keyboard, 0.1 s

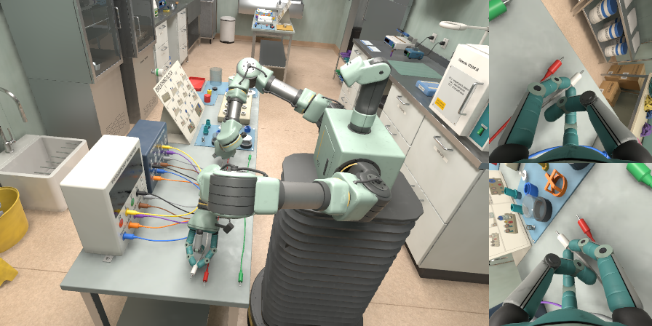R -46 721 1080, -14 72 68, 14 69 -71, 14, tips 0 28 103, 9 1 144, -8 0 144. L -84 721 516, -13 72 -68, -13 -69 -71, 16, tips 0 -29 103, 9 -4 146, -9 -4 145. Base. Camera 1614, 4 58 81, 100 -7 0

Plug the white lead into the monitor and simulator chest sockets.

R> d22 r8 s3 x14 L> d22 r9 x15
